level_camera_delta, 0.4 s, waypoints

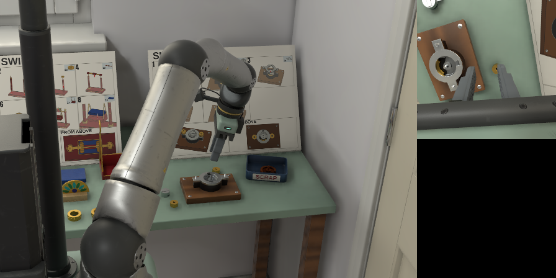R 54 919 1559, -24 97 0, -2 -1 100, 32. Camera 995, 2 49 87, 100 -4 0

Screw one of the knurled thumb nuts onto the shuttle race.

R507523517510414474500
